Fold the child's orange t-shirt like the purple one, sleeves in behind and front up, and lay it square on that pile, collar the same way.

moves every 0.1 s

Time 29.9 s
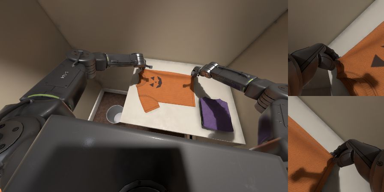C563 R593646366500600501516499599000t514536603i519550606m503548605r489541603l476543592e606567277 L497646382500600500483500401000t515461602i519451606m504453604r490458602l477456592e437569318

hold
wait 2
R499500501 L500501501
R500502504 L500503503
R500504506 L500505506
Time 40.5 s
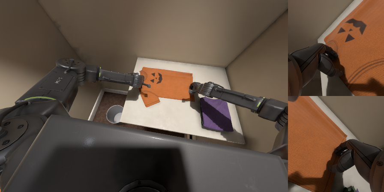C563 R587655339500600500517500599042t513512605i518567605m504567606r489567602l477569592e617569262 L495655353500600500483500401042t513488604i517433605m503433605r489433602l476431592e425575314

hold
Rt500502500i500498500m499499500r500498500l500499500 L499503499t500498500i500502500m500502500r500502500l500501500
R500503500t500508499i500496499m500498499r500494500l500494500 Lt501491499i500505500r500506500l500506500
Rt501518497i500490499m500495499 L499502499t502480496i500511498m500505499
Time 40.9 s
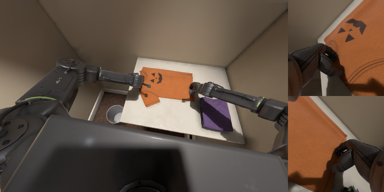C563 R587655339500600500517500599039t513514604i518566605m503566605r489565602l477567592e617570262 L495655353500600500483500401039t513486604i517434605m503434605r489435602l476433592e425575314

Rt502524494i500487498m500493499r500495500l500495500 Lt502473493i500515497m500507499r500504500
R499502499t501518495m500494499r500496500l500496500 Lt501482495i500511498m500507499r500504500l500504500
Rt500506499m500495500r500494500l500495500 L500502499t500496500i500505500r500506500l500506500
Rt499497502i500498500r500494500l500494500 Lt499505503i500501501m500502501r500507500l501507500
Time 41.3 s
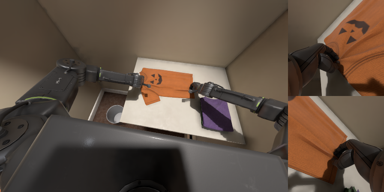C563 R587655339500600500517500599009t514535600i518554603m504558603r489558602l477560592e616570262 L495656353500600500483500401006t514463599i517447603m504443603r489442602l476440592e425575313

Rt499493503i500500501m500499501 Lt499507503i500500501
R500502498t499493502i500501501m500499501r500497500l500496500 L499503499t499506502m500501501r500504500l500504500
Rt500495502r500497500 L499503499t499505502i500499501
Rt500496502i500501501 Lt500505502i500498501r500502500
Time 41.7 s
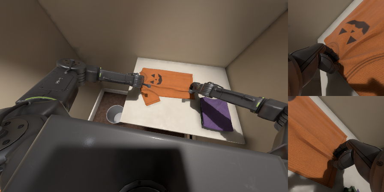C563 R587655339500600500517500599014t513529602i518554604m504556604r489554602l477555592e617570262 L495656353500600500483500401012t513470602i517447604m504444604r489447602l477446592e426576314

Rt500496501l500499500 Lm500500501l500501500
R500503499 Lt500504501r500501500
Rt500496501i500502501m500501501r500502500l500501500 L499503499t500505501i500497501m500499501r500498500l500499500
Rt500493501i500505501m500504501r500506500l500506500 Lt500508501i500494501m500496501r500494500l500494500
R500503499t500491501i500507501m500505501r500509500l500508500 Lt500510502i500492501m500495501r500491500l500492500
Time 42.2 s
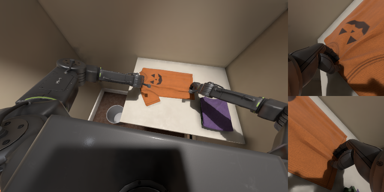C563 R587655339500600500517500599017t513526603i518554605m504556605r489553602l477554592e617570262 L495655354500600500483500401015t513473603i517446605m504444605r489447602l476446592e426576314

Ri500507501m500505501r500508500l500508500 L499503499t499509501m500495501r500492500l500492500
R500502500t500493501i500507501m500505501 Lt499508501i501493501m500495501
Rt499494501i500506501 Lt499508500
Ri500506500m499504500 Li501495500m500496500
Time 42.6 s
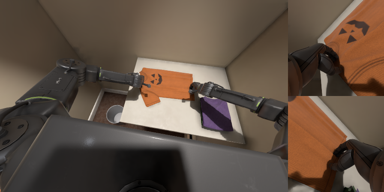C563 R587655339500600500517500599029t513519604i518559605m504561605r489562602l477563592e617570263 L495655354500600500483500401028t513480604i517440605m504440605r489438602l476437592e426576314

R500503499t500498500i500503500m499501500r500498500l500498500 L499503499t500504500i500497500m500499500r500502500l500501500
Rt500499500 Lt501495500i500501500m500501500r500504500l500503500
Rt500507499i500498500m500499500r500495500l500497500 Lt502483497i500509499m500504500r500506500l501506500
R500502499t502520495i500491498m501496499l500496500 Lt503470491i499515496m500508498
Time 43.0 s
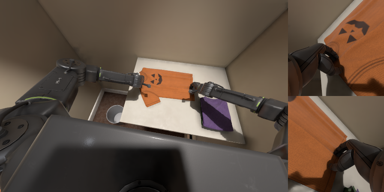C563 R587655339500600500517500599032t512518604i518561605m503562605r489559602l477561592e617570262 L495655353500600500483500401025t513478604i518441605m504440605r489442602l477440592e425575314

Rt503531489i500484496m501492498 Lt503469487i499517495m500509498r500503500
Rt503526489i500485496m500492498r500498500 Lt501485494i500510497r500504500l500504500
Rt501509497i500493499m500496500r500497500l500497500 L500501499t500498500i500505500m500502501r500504500l500504500
R499501498t500500501i499496500r500496500l500496500 Lt500502502i500503500m500501501r500504500l500504500
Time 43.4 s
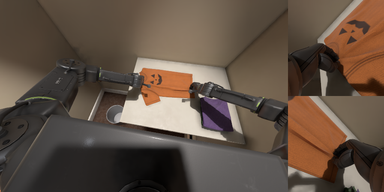C563 R587655339500600500517500599003t514538599i518553604m503555603r489556602l477558592e617570262 L494656353500600500483500401002t514462600i517449604m504447604r489447602l477445592e425576313

R499502499t500497502i499497500r500496500l500496500 L500503499t499504502i500502500r500503500l500503500
Rt499496502i500498500m500500501r500497500l500496500 L499503499t499504502r500503500l500503500
Rt499495502i500499500r500497500 Lt499505502i500500501m500500501
Rt499495502i500500501 Lt499505502i500499501m500499501
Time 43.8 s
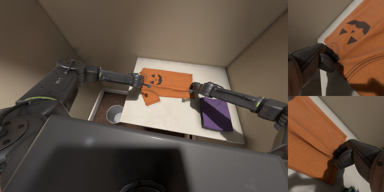C563 R587655339500600500517500599008t513533602i517552604m504554604r489551602l476552592e617570262 L495656353500600500483500401006t513468603i517450604m504448604r489451602l477449592e425576314

Rm500501501 Lr500501500
Rt500495502i500502501m500502501r500501500l500501500 Lt500505501i500498501m500498501r500499500l500499500
Rt500493502i500504501m500503501r500505500l500505500 Lt500507501i500495501m500496501r500494500l500494500
Rt500491502i500505501m500504501r500507500l501507500 Lt500509501i500493501m500495501r500491500l500491500
Rt500491501i500506501r500506500l501506499 Lt500509501i500493501m500495501l500494500
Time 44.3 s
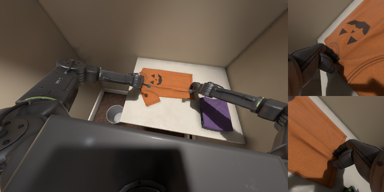C563 R587655339500600500517500599015t513527604i517553605m504556605r489555602l477557592e617570262 L495655354500600500483500401014t513473603i517448605m504446605r489446602l477444592e425576314

Rt500492501m500503501 Lt499508501i501493501m500495501l500496499
Rt500492500i501505500 L500503500t499507501i501494501
Ri501505500 Lt500506501i501494501m500496501
Rt500496500i501503500m500500501r500499500l500499500 Lt500502501i500498501m500500501r500501500l500501500
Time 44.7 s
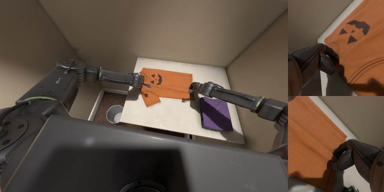C563 R587655339500600500517500599024t513521604i518557605m504557605r489558602l477560591e617570263 L495655354500600500483500401024t512479604i518443605m504442605r489442602l477440591e426576314

Rt500505499i500499500m500499500r500495500l500496500 L499503499t501493499i500503500m500501500r500506500l500506500
R500502499t502519495i499491498m500496498l500494500 L499503499t502482495i499509498m500504499
Rt503532488i499485495m500493497r500496500 Lt503474491i499513496m500507498
Rt504532484i499483494m500492497 Lt502479491i499512496m500507498r500502500l500502500
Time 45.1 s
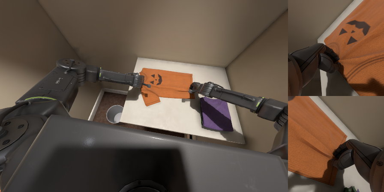C563 R587655339500600500517500599005t514535600i517551603m504553603r489553602l477554591e616570262 L495656353500600500483500401003t514464601i517450604m504447604r489448602l477446591e425576314

Rt503523488m500493498r500498500l500498500 Lt501487494r500502500l500502500
R499502498t503519490i500487496m500494499r500498500 Lt501491497i500507498r500503500l500503500
Rt502515493i500489497m500495499r500497500l500497500 L499502499t500497499i501504499m500501500
Rt501509496i500491498m500496499r500497500 Lt500500501i501503500m500500501r500502500l500502500
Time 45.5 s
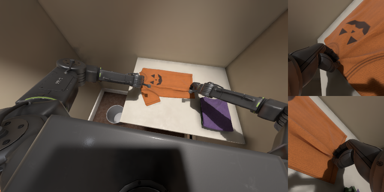C563 R587655339500600500517500599003t514536601i518551604m503551604r489551602l477552591e617570262 L495656353500600500483500401001t514463601i517450604m504449603r489450602l477449591e425576314

Rt500505499i500494499m500497500r500497500l500497500 Lt499502501i500502500r500502500
R500503499t500503499i500495499m500498500 L499503499t499503501i500501500m500499501
Rt500502500i500497500r500499500l500500501 Lt499503501r500499500
Rt499494502i500503501m500500501r500503500l500504500 Lt499507502i500498501m500500501r500497500l500497500
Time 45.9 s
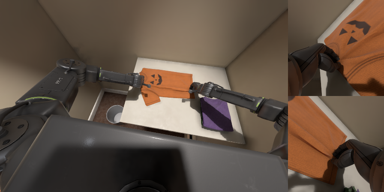C563 R587655339500600500517500599004t513534602i518550604m503551604r489548602l477549591e617570262 L495656353500600500483500401003t514466602i517450604m504449604r489452602l477450591e425576314

Rt500500501i500501501m500501501r500500499l500500501 Lt500499500i500500501r500501500l500501500
Rt501508498i500497499m500499500r500499500l500499500 Lt501489496i500505498m500502499r500501500
R500503499t501514495i500494498m500497499l500497500 Lt502480491i500509496m500505498r500502500
Rt501514495i500493498m500496499r500498500 Lt502481491i499510496
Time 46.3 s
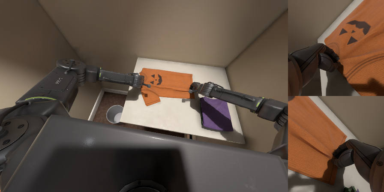C563 R587655339500600500517500599004t513534603i518551605m503551604r489548602l477550592e617570262 L495656354500600500483500401001t514465602i518451604m504450604r489452602l477450591e425576314

Rt502521490i499488496m500494498 Lt504473484i499515494m500507497
Rt503525486i499486494m501493497 Lt504473483i499516493
Rt504530482i499482492m501491496r500499500l500499500 Lt504472483i500517493m500508497r500501500l500501500
R500502499t505530481m501490496 Li500518493
Ri500481492r500499500 Lt504472482m501508497r500502500l500501500
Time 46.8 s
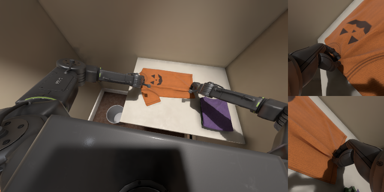C563 R587655339500600500517500599001t512537603i515551604m504550605r489547602l477548592e617570262 L495656354500600500483500401000t516464602i523452604m503451604r489453602l476452591e426576314

R500503499r500499500l500499500 Lt502471482m501509497l500502500
Rt505530481 L501502499t503470481m501510496r500502500
Rm500490495r500499500
Rl500499500 L500503499
Ri498480491m500489495r500499500 Lt503470481r500501500
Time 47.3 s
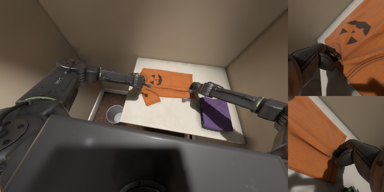C563 R587655339500600500517500599001t514537603i518550605m504550605r489546602l477547592e617570262 L495656354500600500483500401000t515464602i524453604m504452604r489455602l476454591e426576314

hold
hold
Rt504531480r500499500 Lt504470481l500501500
Ri495482492 Lm500510496
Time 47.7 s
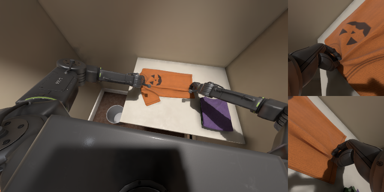C563 R587655339500600500517500599000t514537603i522549605m503549604r489545603l476546592e617570262 L495656353500600500483500401000t513462602i524454604m504452604r489456602l476454591e425576314

hold
Li492515493
Ri499480491 Lr500501500
Lt505471481
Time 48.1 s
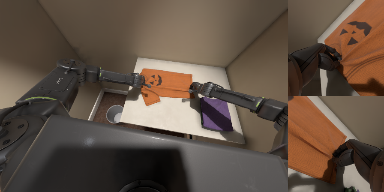C563 R587655339500600500517500599000t513537602i516551605m503549604r489545602l476546592e617570262 L495656353500600500483500401000t513462602i525455604m503452604r489456602l476454591e426576314

hold
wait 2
R501499500 L499499501
R501495501 L499495502
R502491503 L499491504l501501500
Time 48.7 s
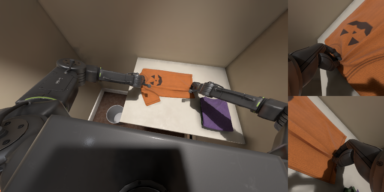C563 R587655339500600500517500599000t512537602i514551605m503549604r489545602l476546592e617570262 L495655354500600500483500401000t513462602i525455604m503452604r489456602l476454591e425575314

R501487504 L500487505t505471481
R501484504 L500485506m501511495
R501483505 L500483507r500501500
R501482507 L500482508t505473482
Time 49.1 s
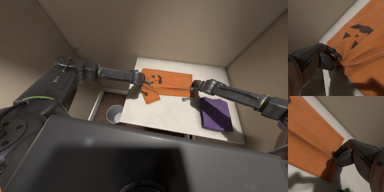C563 R588650340500600500517500599000t512537602i514551605m503549604r489545602l476546592e617567262 L495651355500600500483500401000t513459601i524455604m504451605r489457602l477455591e425573314

R501482508 L500482509
R502481509 L500481510
R502480510r500499500 L500480511
R502479511 L500479512e502486505
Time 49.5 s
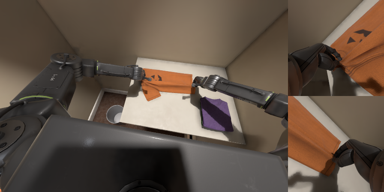C563 R588645343500600500517500599000t512537602i514551605m503549604r489545603l476546592e618565262 L495645359500600500483500401000t513459601i524455604m505451605r489457602l477455591e424570315

R502479513 L501479513e504485506
R503479514 L501479514
R503478515 L501478515
R503478516 L501478516
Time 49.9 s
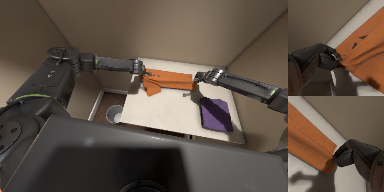C563 R589638348500600500517500599000t512537602i514551605m503549604r489544603l476546592e617562264 L496638363500600500483500401000t513459601i524455604m505451605r489457602l477455591e425565317

R503478516 L501478516
R503478516e496488511 L501479516
R503478516 L501479517
R503479516 L502479517
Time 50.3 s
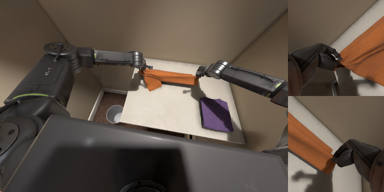C563 R590631354500600500517500599000t512537602i514551605m503549604r489544603l476546592e616558267 L496631369500600500483500401000t513459601i525455604m505451605r489457602l477455591e426562318

R503480516 L502479517
R503480516 L502480516
R503480517 L501481516
R503481516 L501481516
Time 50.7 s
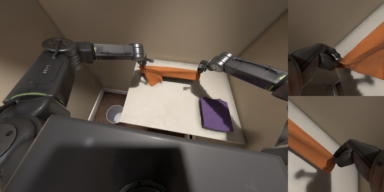C563 R591625359500600500517500599000t512537602i514551605m503549604r489544603l476546592e615555270 L497625375500600500483500401000t513459601i525455604m505451605r489457602l477455591e428559319

R503482516 L501482516
R503483515 L502483515e510489504
R502484514 L502484515e511490504
R502485514 L502485514
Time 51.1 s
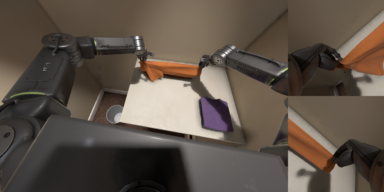C563 R593619365500600500517500599000t512537602i514551605m503549604r489544603l476546592e613554273 L498619380500600500483500401000t513459601i525455604m505451605r489457602l477455591e430555320

R502486513 L501486513
R501487512 L501487512
R502488511 L501488511
R501489510 L500489510
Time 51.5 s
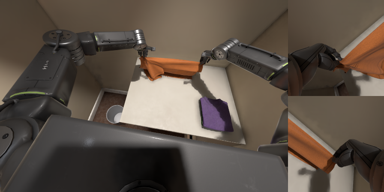C563 R593615369500600500517500599000t512537602i514551605m503549604r489544603l476546592e611552276 L499615385500600500483500401000t513459601i525455604m505451605r489457602l477455591e433554320

R501491509i502479491 L500491509
R501493505 L500493506
Rl500499500
Rm501489495 L499498500
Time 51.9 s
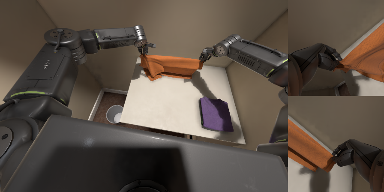C563 R594613372500600500517500599000t514540602i521551606m503549605r489544602l476546592e610552277 L499613387500600500483500401000t513459601i525455604m505451605r489457602l477455591e434553321

Ri496478490
R499499499
hold
Rt504527482
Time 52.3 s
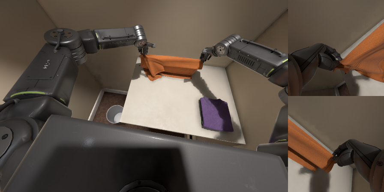C563 R594613372500600500517500599000t513541601i518552606m503549605r489544602l476545592e610552277 L499613387500600500483500401000t513459601i525455604m505451605r489457602l477455591e434553321

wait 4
L499499499
hold
hold
hold
R500499500502500500500 L499499500502500500500
R500499503503500499500 L500499503503500499500
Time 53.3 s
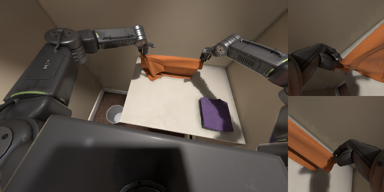C563 R594613372500600500517500599000t513541601i518552606m503549605r489544602l476545592e610552277 L499613387500600500483500401000t513459601i525455604m505451605r489457602l477455591e434553321

R500499505505500499500 L500499505505500499500
R500499507506500499500 L500499507506500499500
R501499509507500499500 L501499508508501499500
R501499510508500498500 L501500510508501499500
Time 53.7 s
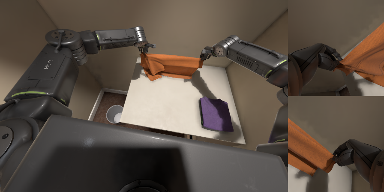C563 R594613374501600505517495598000t513541601i518552606m503549605r489544602l476545592e609553278 L500613390501600505483505402000t513459601i525455604m505451605r489457602l477455591e434554321

R502499511509500498500 L501500511509500498500
R501500512510500498500 L501500512510500498500
R502499512510500498500i499476489e496505503 L501499512511500498500
R501499512511500498500e496505503 L501499513511500498500
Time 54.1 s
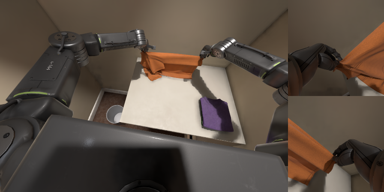C563 R595613379503599516516483597000t513541601i518552606m503549605r489544602l476545592e609555278 L501613395503599517483517403000t513459601i525455604m505451605r489457602l477455591e435556321

R501499512510500498500 L501499512510500498500
R501500511510500499500 L501500511510500498500
R501500510509500499500 L501500510509500498500
R501499509508500499500 L501499509508500499500
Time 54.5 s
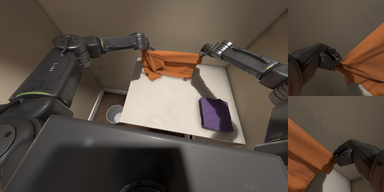C563 R596613384505596527516472595000t513542601i517552606m503549605r489544602l476545592e608557279 L502613399505596527484528405000t513459601i525455604m505451605r489457602l477455591e436558320

R500499507507500499500r500499500 L500499508507500499500
R500499506506500499500 L500499506506500499500
hold
R500499501
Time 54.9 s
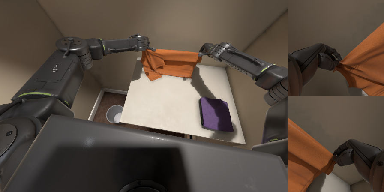C563 R596613387505594533516466593000t513542601i517552606m503549605r489543603l476545592e607559279 L502613402506594534484534407000t513459601i524455604m505451605r489457602l477455591e437559320

hold
hold
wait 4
R500499501 L499499501e505497501
R500499503 L499499504
